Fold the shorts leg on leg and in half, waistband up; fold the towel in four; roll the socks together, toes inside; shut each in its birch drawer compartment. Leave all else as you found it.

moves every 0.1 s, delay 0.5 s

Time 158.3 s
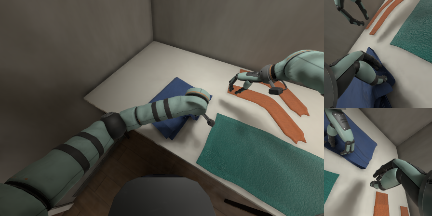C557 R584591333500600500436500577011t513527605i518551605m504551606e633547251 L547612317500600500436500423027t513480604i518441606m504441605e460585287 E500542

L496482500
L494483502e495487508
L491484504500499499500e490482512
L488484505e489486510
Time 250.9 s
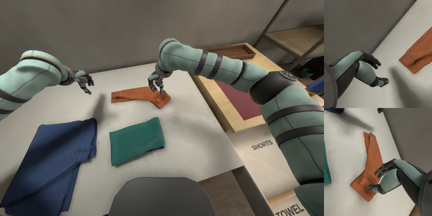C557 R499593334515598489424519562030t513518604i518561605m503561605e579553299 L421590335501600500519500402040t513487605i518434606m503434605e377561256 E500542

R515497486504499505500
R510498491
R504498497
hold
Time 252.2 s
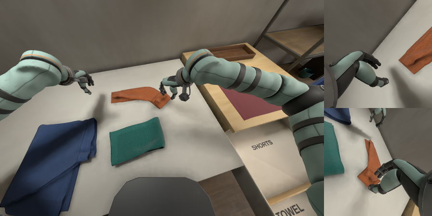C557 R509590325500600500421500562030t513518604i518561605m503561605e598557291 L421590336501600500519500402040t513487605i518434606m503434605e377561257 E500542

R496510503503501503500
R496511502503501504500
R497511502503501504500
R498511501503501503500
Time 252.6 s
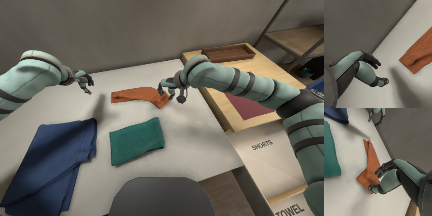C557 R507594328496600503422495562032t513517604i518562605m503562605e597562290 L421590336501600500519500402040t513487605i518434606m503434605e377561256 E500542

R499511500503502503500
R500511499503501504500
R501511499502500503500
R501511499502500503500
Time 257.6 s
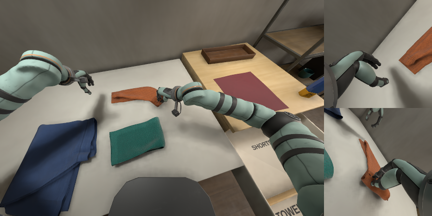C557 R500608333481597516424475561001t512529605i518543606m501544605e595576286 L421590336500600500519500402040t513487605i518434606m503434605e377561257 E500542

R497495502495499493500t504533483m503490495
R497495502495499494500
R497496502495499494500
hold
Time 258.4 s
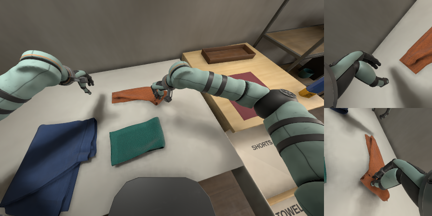C557 R497605335502600498419503559001t513529605i518543606m502543605e584563295 L421590335500600500519500402040t513487605i518434606m503434605e377561256 E500542

hold
hold
R499499501499497497500
R496499503497495494500
R494498504496494493500
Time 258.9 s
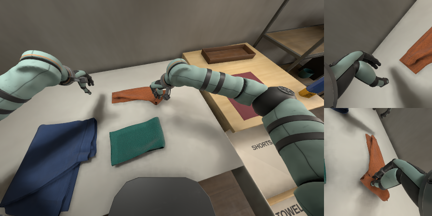C557 R497605335503600498419504559001t513529605i518543606m502543605e584562296 L421590335501600500519500402040t513487605i518434606m503434605e377561256 E500542

R495498504496494493500i497478488
R495498504496494493500
R494498504496494493500
R494498504496493492500t504534483
R494499504496493492500
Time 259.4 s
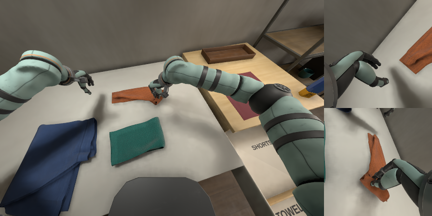C557 R496605337511599494416512553001t513529605i518543606m502543605e578560298 L421590335500600500519500402040t513487605i518434606m503434605e377561256 E500542

R493499505496493491500
R493500505497492491500m502490495
R494500504497492491500
R494501503497493491500
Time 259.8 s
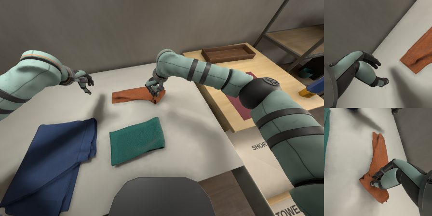C557 R493605339523597489413525543001t513529605i518542606m502543605e569557300 L421590335500600500519500402040t513487605i518434606m503434605e377561256 E500542

R494501503498493491500
R494501503499493492500
R495502503498494492500
R496502503498494492500
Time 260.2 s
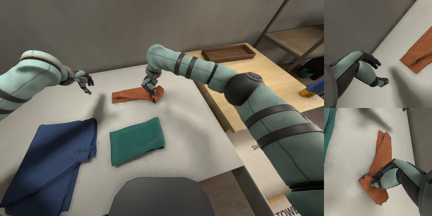C557 R491605341537592487413539531001t514528605i518542605m502542605e556554300 L421590335500600500519500402040t513487605i518434606m503434605e378561256 E500542

R495502504499494493500
R497501501499495494500
R500500497500497496500
Re481498490
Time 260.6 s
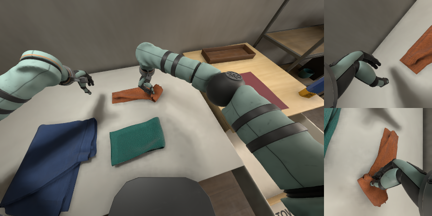C557 R488607343550586488417551521001t514528605i518542605m502541605e541552298 L421590335500600500519500402040t513487605i518434606m503434605e378561256 E500542

hold
R503498496500500500500
hold
hold
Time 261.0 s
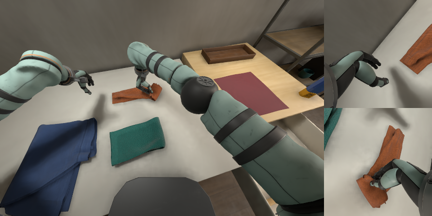C557 R486608345558581490420559514001t514528605i518542605m502541604e525551291 L421590335501600500519500402040t513487605i518434606m503434605e378561257 E500542

hold
hold
hold
Rt502531485i497482490m502494496
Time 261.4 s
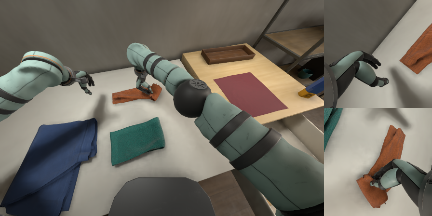C557 R486609345558581490420559514001t514528605i518542605m502541604e522550289 L421591336501600500519500402040t513487605i518434606m503434605e378561257 E500542

Rt500516493i499496497m501504499
Rt499497498i500513500m501512500e502502502
R503499496t498490499i500517500m500515500
Rt498486500i499518499m500515500
R503499497t499489501i499512500m500511501
Rt500495500i500504500m500505501
R502499496t500499500
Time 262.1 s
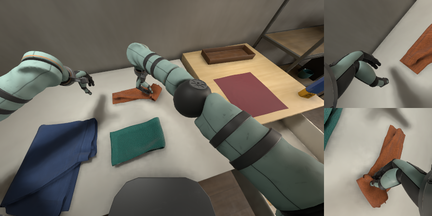C557 R486608345558581490420559514002t514529605i518544605m503544604e522550290 L421590336501600500519500402040t513487605i518434606m503434605e378561257 E500542

Rt500501500
hold
hold
hold
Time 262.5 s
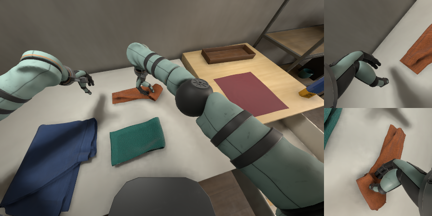C557 R487609345558581490420559514031t512518604i517562605m503561605e522551290 L421590336501600500519500402040t513487605i518434606m503434605e378561256 E500542

hold
hold
hold
hold
R498490497501500503500e511499507
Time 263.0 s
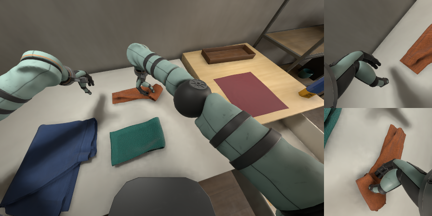C557 R486609345558581490420559514030t512518604i518561605m503561605e522551289 L421590336501600500519500402040t513487605i518434606m503434605e378561257 E500542

R495482498501500506500e520496512
R497481498501500508500
R499482498501501509500
R502483497502501510500
R505483496502501511500
R508484495502502512500
R511485494502502513500
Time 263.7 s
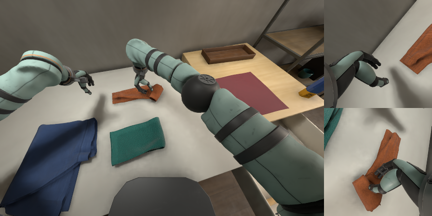C557 R484604345552585491416553514030t512518604i518561605m503561605e530549294 L421590335501600500519500402040t513487605i518434606m503434605e378561257 E500542

R513485493502502513500
R515486493503503513500
R516487493503502514500
R517488493502502514500
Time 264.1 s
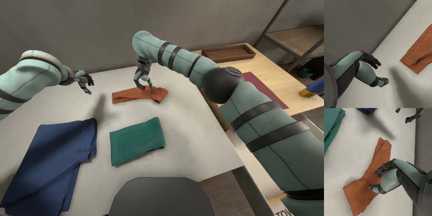C557 R485597345538592494409538518030t512518604i518561605m503561605e547549300 L421590335501600500519500402040t513487605i518434606m503434605e378561256 E500542

R517489493502502512500
R518490493502502510500
R519491494502502509500
R521492495502502509500
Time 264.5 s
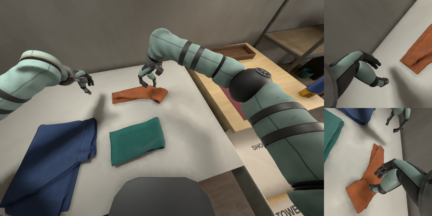C557 R490592342518598497404518522030t512518604i518561605m503561605e566552301 L421590335501600500519500402040t513487605i518434606m503434605e377561256 E500542

R522492495502502508500
R523493496502502508500
R524494496502502508500
R524494496502502507500
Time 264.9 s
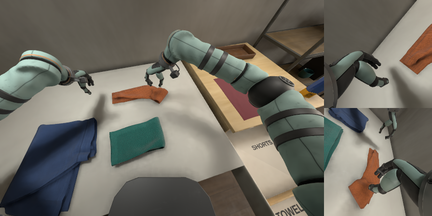C557 R497588340501600501403501526030t512518604i518561605m503561605e581557298 L421590335501600500519500402040t513487605i518434606m503434605e377561256 E500542

R524495496502501507500
R524496497501501507500
R524497497501502506500
R522497497502502506500
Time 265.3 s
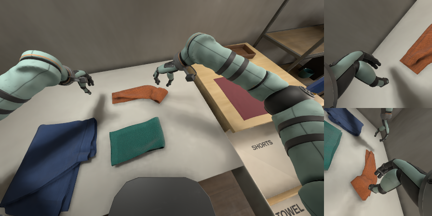C557 R506585338489599504405488529030t512518604i518561605m503561605e593561292 L421590335501600500519500402040t513487605i518434606m503434605e377561256 E500542

R514498497
hold
hold
hold
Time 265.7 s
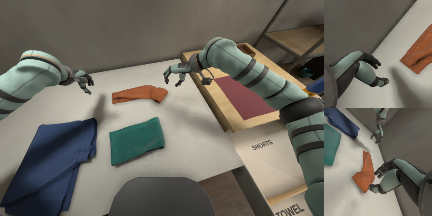C557 R516584337479597507408478531030t512518604i518561605m503561605e604564285 L421590335501600500519500402040t513487605i518434606m503434605e377561256 E500542

hold
R505498498 L507498500500506501500
R510498497 L514498502499511501500
R512499496 L516498503499513500500
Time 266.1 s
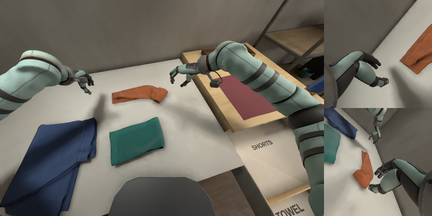C557 R520584337476597509409474531030t512518604i518561605m503561605e607565283 L421590336500600500519500402040t513487605i518434606m503434605e377561257 E500542

R513499496 L516498503500513500500
R513498496 L516498502500513500500
R513498495 L516499502499513500500
R514499495 L517499502499513500500
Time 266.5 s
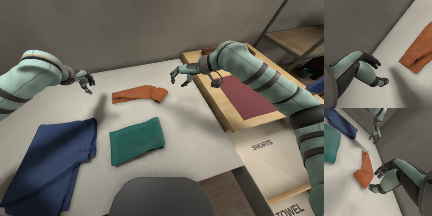C557 R522584337476597509409474531030t512518604i518561605m503561605e608565282 L424590336500600500511500401040t513487605i518434606m503434605e378562258 E500542

R515499496 L517498502500513500500
R515499495 L517498502500514500500
R515499495 L518498502500515500500
R514498495 L518498502500515500500
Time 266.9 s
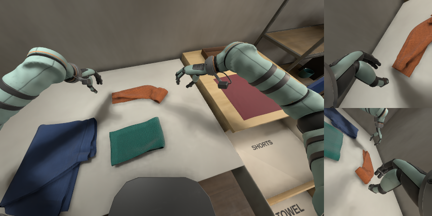C557 R527584335476597509409474531030t512518604i518561605m503561605e612564278 L431590338499600499491498400040t513487605i518434606m503434605e381564261 E500542

R513498496 L518499502499515500500
R512499496 L519499502499515501500
R512499496 L519498501500515501500
R511498496 L519498501500516500500
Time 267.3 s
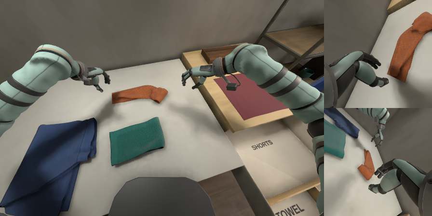C557 R534584334476597509409474531030t512518604i518561605m503561605e616564274 L438590339499600498470498405040t513487605i518434606m503434605e384566265 E500542

R510499496 L520498501499516500500
R506499497 L520498501499516500500e517507514
L520498502499517500500
L520499502499517500500
